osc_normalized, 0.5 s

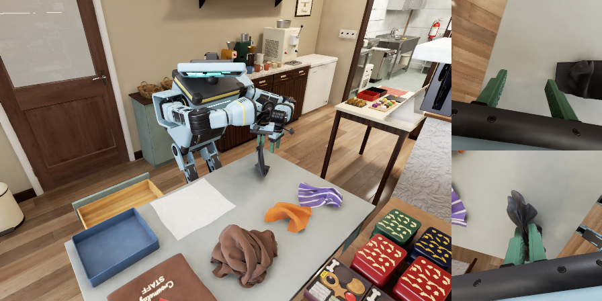R 481 6 1029, -1 0 -100, -82 -57 0, 8. L 410 224 893, 0 0 -100, 19 -98 0, 60. Base. Camera 1190 -839 1649, -65 56 -51, 65 76 0

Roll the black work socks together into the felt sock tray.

[0.390, -0.138, 0.137, 0.006, -0.006, -0.152, 0.89, 0.000, 0.000, 0.000, 0.000, 0.000, 0.000, -0.09, 0.000, 0.000, 0.000]
